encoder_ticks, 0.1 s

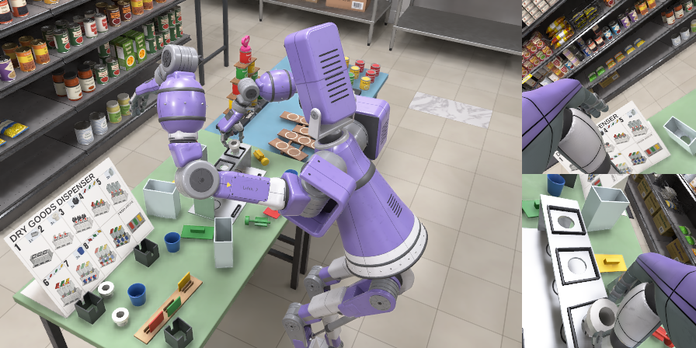R joints 114 55 -86 100 90 -64 -6, 532 -186 164, -12 -14 -98, 62 76 -19, 25, tips 15 19 124, 15 72 125, 6 45 63, -10 43 56. L joints 139 42 -51 85 74 -115 35, 519 242 528, 0 0 -100, -100 0 0, 96, tips 15 12 123, 21 -106 124, 4 -106 125, -13 -107 122. Torso joints 390. Base. Camera -240 1123 1248, 34 -69 -63, -89 -46 3
3346,2670,1072,3182,3070,1318,1977,25,15,19,124,15,72,125,6,45,63,-10,43,56,3630,2528,1469,3018,2886,735,2446,96,15,12,123,21,-106,124,4,-106,125,-13,-107,122,390,0,0,2048

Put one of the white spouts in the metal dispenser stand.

3336,2669,1069,3182,3062,1327,1977,10,16,33,121,17,57,122,6,45,63,-10,43,56,3630,2528,1469,3018,2886,735,2446,96,15,12,123,21,-106,124,4,-106,125,-13,-107,122,390,0,0,2048
